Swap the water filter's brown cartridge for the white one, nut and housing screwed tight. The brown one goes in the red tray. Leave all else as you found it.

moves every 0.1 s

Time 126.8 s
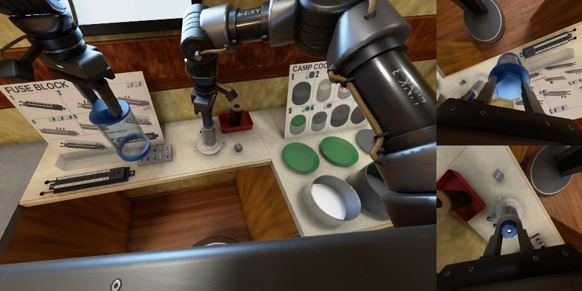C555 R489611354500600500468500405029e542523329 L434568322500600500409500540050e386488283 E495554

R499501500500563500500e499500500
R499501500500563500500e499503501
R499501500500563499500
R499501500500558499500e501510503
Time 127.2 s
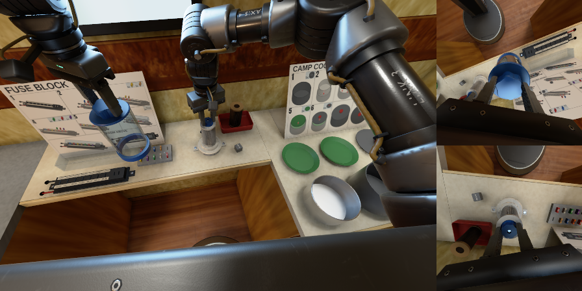C555 R489611354500600499413500451029e543524330 L434568322500600500409500540050e386488283 E495554

R499501500500537499500
R499501500501515500500
hold
hold
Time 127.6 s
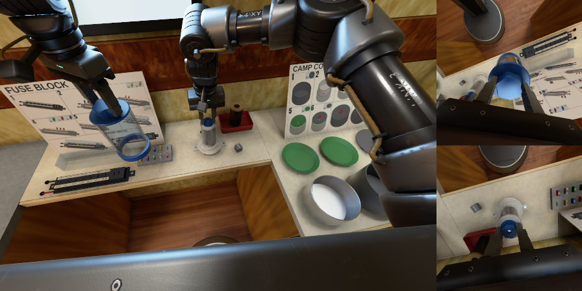C555 R489611354500600500402500482029e543526330 L434568322500600500409500540050e386488283 E495554

R500500500500500500500
hold
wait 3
R500500500500500500514
hold
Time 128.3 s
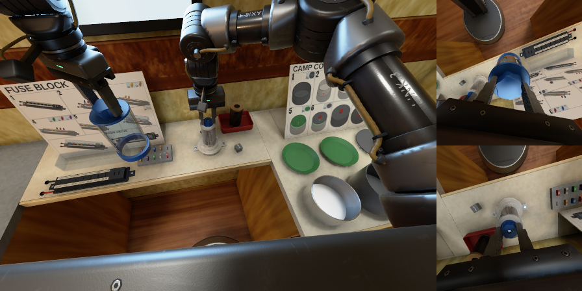C555 R489611354500600500402500483036e543526330 L434568322500600500409500540050e386488283 E495554

hold
hold
R500500500500489500500
R500500500500467500500
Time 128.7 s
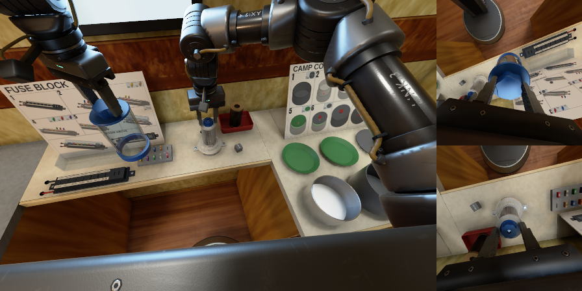C555 R489611354500600500402500479043e543526330 L435568322500600500409500540050e386487283 E495554

R500500500500448500500
R500500500500439500500e495485494
R500500500500438500500
R500499499500438500500
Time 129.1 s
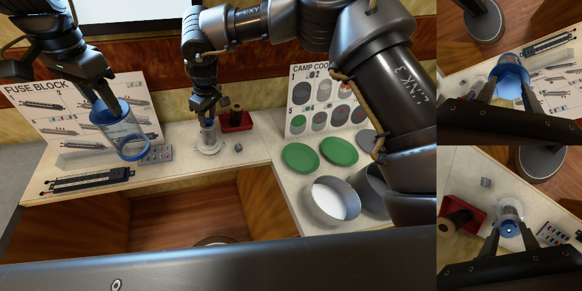C555 R489611354500600500451500413043e542521328 L435568322500600500409500540050e386487283 E495554

R500499499499438500500
R501500500499437500500e493484492
R501500500500437500500
R500500500500438500500
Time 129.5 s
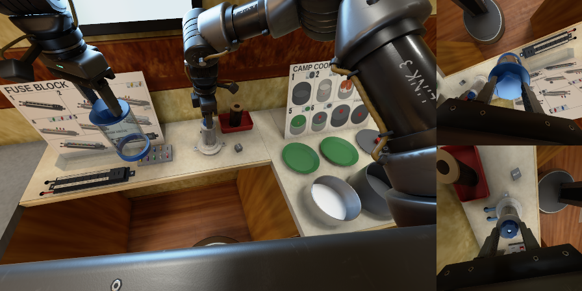C555 R489611354500600500523499403043e539515325 L435568322500600500409500540050e386487283 E495554

R500499500500438501500e497493496
R500499500500438501500e499497499
R501500500500438500500e501499500
R500500500500437500500e499500500
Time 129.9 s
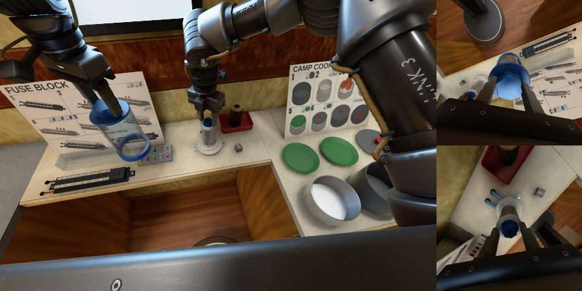C555 R489612354500600500592500460043e538513324 L435568322500600500409500540050e386488283 E495554

R500500499500437500500e501502501
R500500499500437500500e501502501
R500500499500437500500
R501500500499438500500e499499499
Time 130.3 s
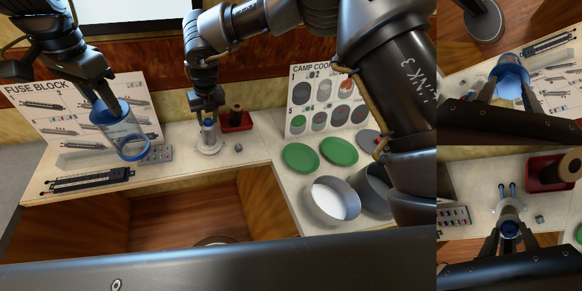C555 R489612354501600500595499532043e538513324 L435568322500600500409500540050e386488283 E495554

R500499500499437500500e501500500
R500500500499438500500e501502501
R500500500500438501500e501499500
R500500500500437501500e502500501
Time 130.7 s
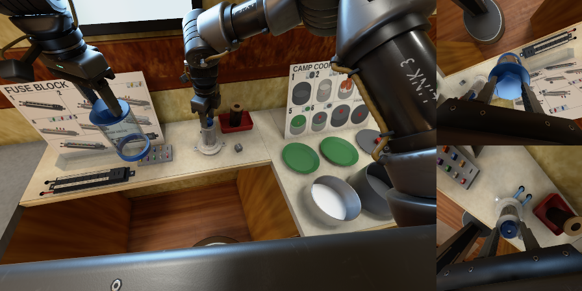C555 R489611354500600500530500595043e538513324 L435568322500600500409500540050e386488283 E495554

R500500500500447500500
R500500499500470500500
R500499499500489500500
hold
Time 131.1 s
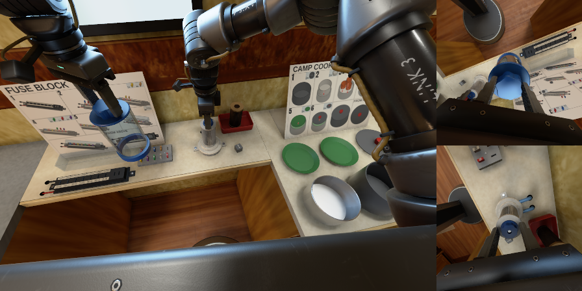C555 R489612354500600500493500600043e538513324 L435568322500600500409500540050e386488283 E495554

R501500500500500500473
hold
hold
R500500500
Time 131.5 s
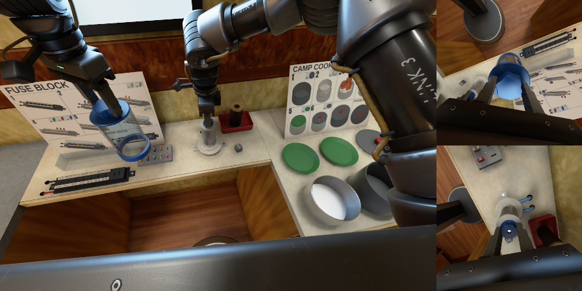C555 R489612354500600500493500600030e538513324 L435568322500600500409500540050e386488283 E495554

R500500500500511500500
R500500500500533500500
R500500500500552500500
R500500500500561500500
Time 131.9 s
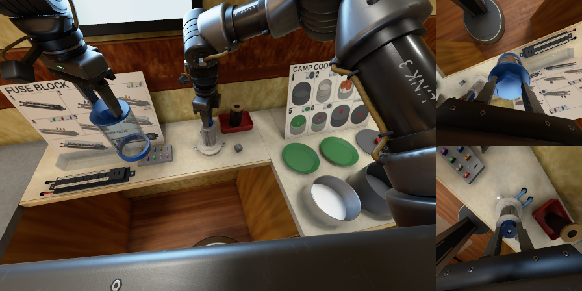C555 R489612354500600500539500592030e539515325 L435568322500600500409500540050e386488283 E495554

R500500500500563500500
R500500500500563500500
R500500499500562500500
R500500499500562499500
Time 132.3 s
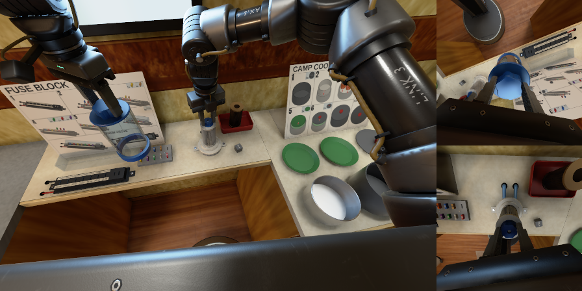C555 R489612354500600500590500543030e542521328 L434568322500600500409500540050e386488283 E495554

R500500499500563499500e500507502
R500500499500562499500e499502500
R500500499500562499500e498499499
R500500499500563499500e498499499
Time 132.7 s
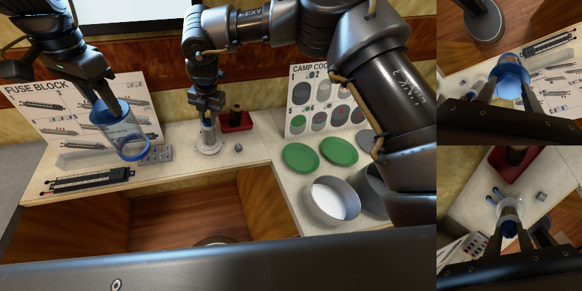C555 R489611354500600500592500462030e543523329 L434568322500600500409500540050e386488283 E495554

R500500499500563499500e497501500
R499500499500563499500e497499499
R499500499500562499500e497501500
R499500500500563499500e498500499
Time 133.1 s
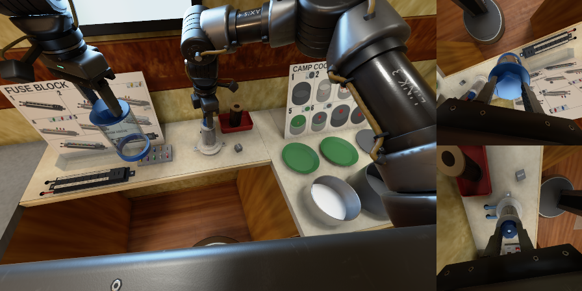C555 R489612354500600500524500403030e542523329 L434568322500600500409500540050e386488283 E495554

R499500500500563500500e499501500
R499500500500563500500e500501500
R499500500500563500500e499500500
R499500500500562500500e500503501
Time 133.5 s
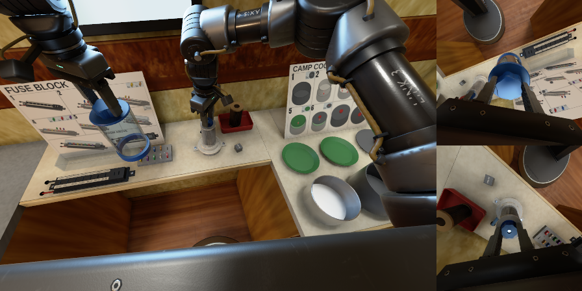C555 R489612354500600500452500412030e542524329 L434568322500600500409500540050e386488283 E495554

R499500500500563500500e500500500
R499500500500562500500
R499500500501552500500
R499500500500530499500
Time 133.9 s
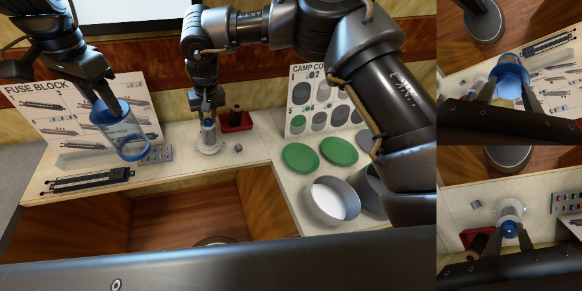C555 R489612354500600500403500478030e543525330 L434568322500600500409500540050e386488283 E495554

R500500500500511500500
hold
hold
R500500500500500500513
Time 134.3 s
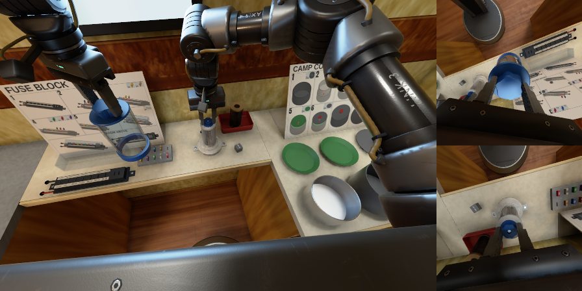C555 R489612354500600499402500482030e544526330 L435568322500600500409500540050e386488283 E495554

hold
hold
hold
R500500500500497500500
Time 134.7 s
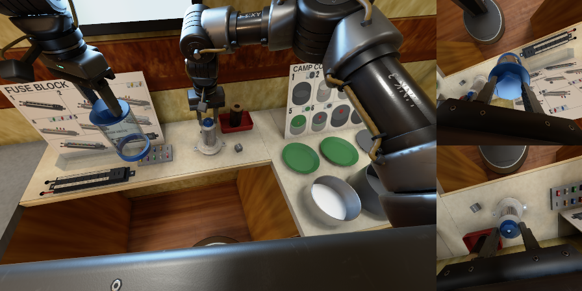C555 R489612354500600499402500482043e543526330 L435568322500600500409500540050e386488283 E495554

R500500500500479500500e497492497
R500500500500458500500
R500499500500443500500
R500500499500439500500e496485494
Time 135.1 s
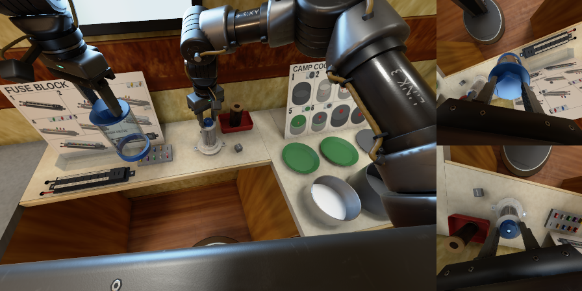C555 R489612354500600499426500433043e542523329 L435568322500600500409500540050e386488283 E495554

R500499500500438500500
R501500499500438500500
R501499500500438501500
R501500500500439501500e494484492
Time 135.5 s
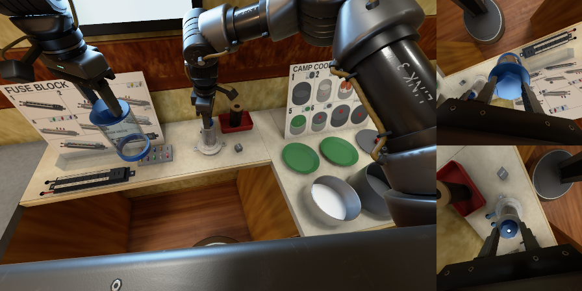C555 R489612354500600500500500400043e540518327 L435568322500600500409500540050e386488283 E495554

R500499500500439500500
R500499500500438500500e494491494
R500499499500438500500e499498499
R500500500500438500500e500500500
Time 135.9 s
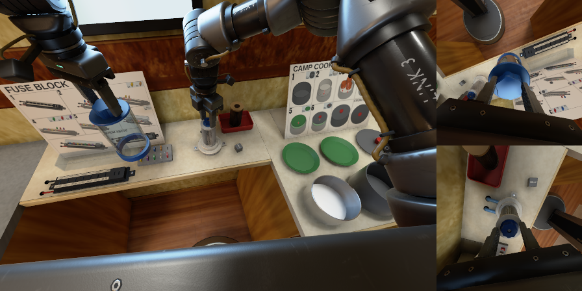C555 R489611354500600500573500432043e539514324 L435568322500600500409500540050e386488283 E495554

R500500500500438500500e500500500
R500500500499439500500e501502501
R500500500499439500500
R500500500500438500500e500498499
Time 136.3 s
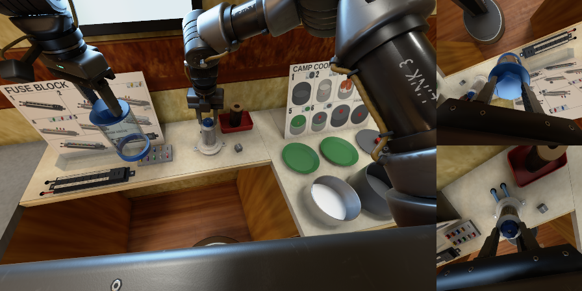C555 R489612354501600499600499496043e538514324 L434568322500600500409500540050e386488283 E495554

R500500500500438501500e501500500
R501500499500438501500e503502502
R501500500500438500500e500500500
R500500500500441500500e500500500
